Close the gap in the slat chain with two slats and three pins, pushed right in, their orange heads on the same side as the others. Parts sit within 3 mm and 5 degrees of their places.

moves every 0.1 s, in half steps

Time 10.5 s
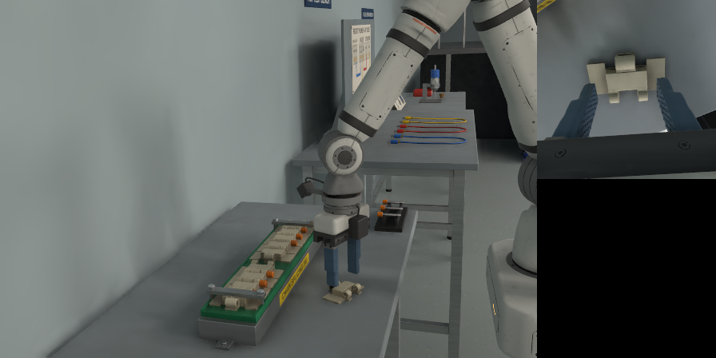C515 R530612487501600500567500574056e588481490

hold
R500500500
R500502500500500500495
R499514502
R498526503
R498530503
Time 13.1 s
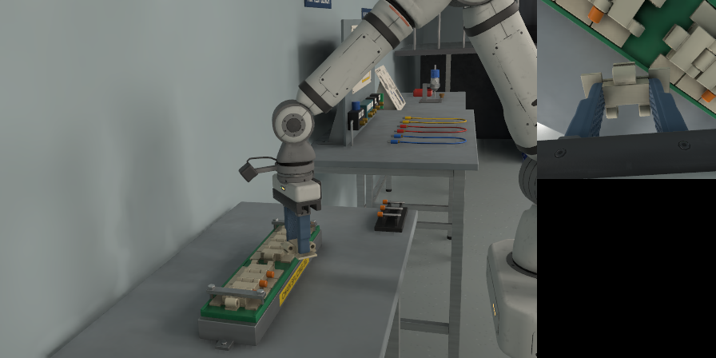C515 R508598493500600500456500590041e583483493

R443498518500406500500
R446502517499410502500
R452506514501420503500
R466514510502442501500
R481518505502468501500
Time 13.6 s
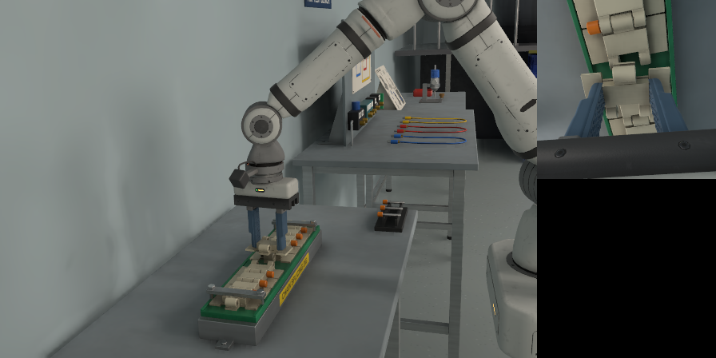C515 R496600497500600500408500538041e573489494

R492514502500486500500
hold
hold
hold
R501502498
R501506498
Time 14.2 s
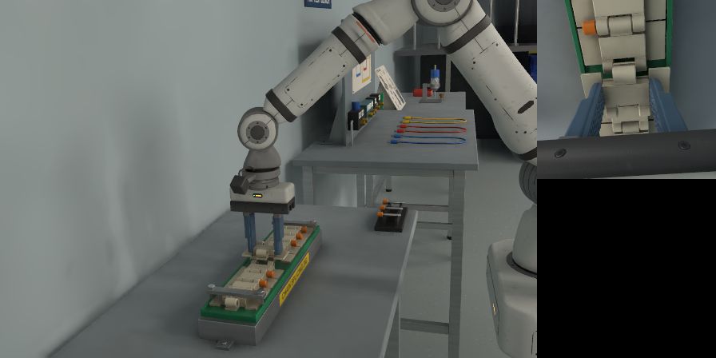C515 R495602497500600500405500533041e571490495

R500508500
R500508500
R500506500
R500506500
hold
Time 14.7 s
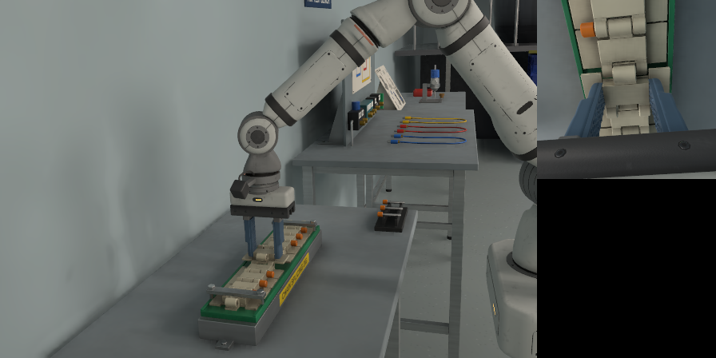C515 R494604497500600500405500533041e570491495

hold
hold
R502504501
R500512500
R500516500
R501514498
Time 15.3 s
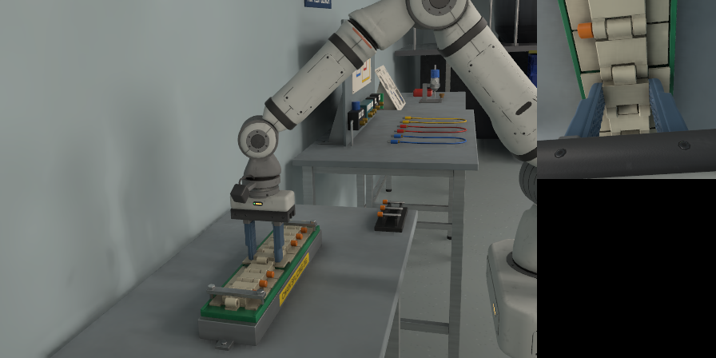C515 R494606497500600500405500533041e569491495

R503510499
R500508500
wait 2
R500502500
hold
R500502500499500502511
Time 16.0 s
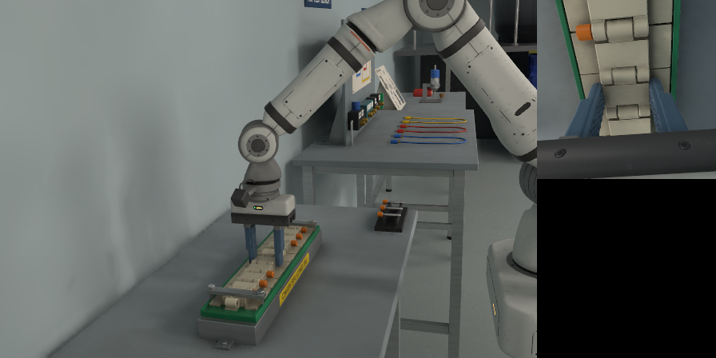C515 R495607497500600500405500533041e569492495

hold
hold
hold
R502496501
R504474505501498498500
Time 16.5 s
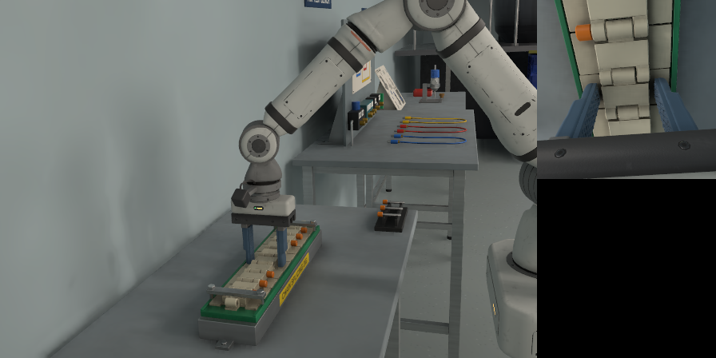C515 R495607497500600499405500533052e569492495

R515450514501492498472
R543442541500472496500
R574454571499452490500
R592472593499438486500
R598488602500432484500
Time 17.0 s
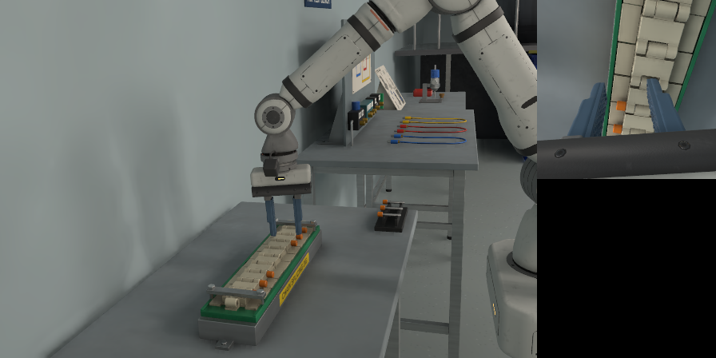C515 R507596510506600500400506504033e580485499

R602498604502430485500
R603500605505430484500
R602500606506432485500
R602500606508432486500
R601500608510430487500
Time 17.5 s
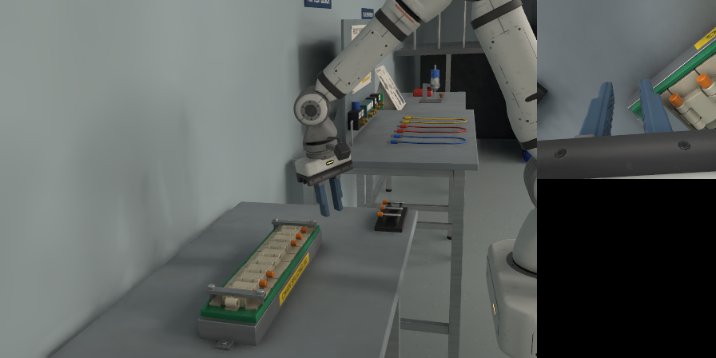C515 R533596537515598509417518447024e592480506

R599502609512430488500
R595508607513432489500
R588516603514438492500
R575528590513448494500
R558540576510460494500
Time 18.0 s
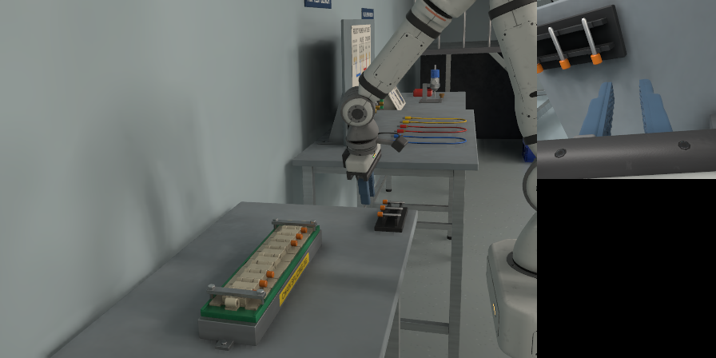C515 R556599563512596527459529414024e603477510

R537546552506476497500
R519542532503488499500
R508528514
hold
hold
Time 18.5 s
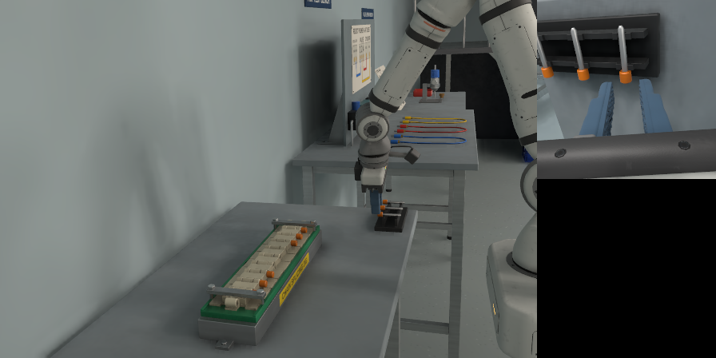C515 R561608571510595530470532410024e600479516

hold
R500510504500500500496
R502522508
R504526509
R505520507
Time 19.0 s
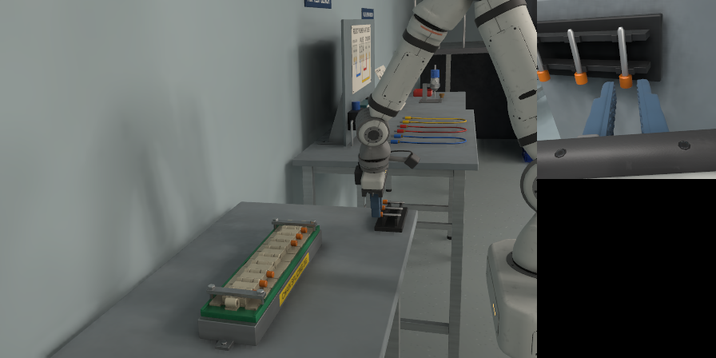C515 R562611572510595530470532410020e598480518

R502512504
R501506503501500498480
hold
hold
hold
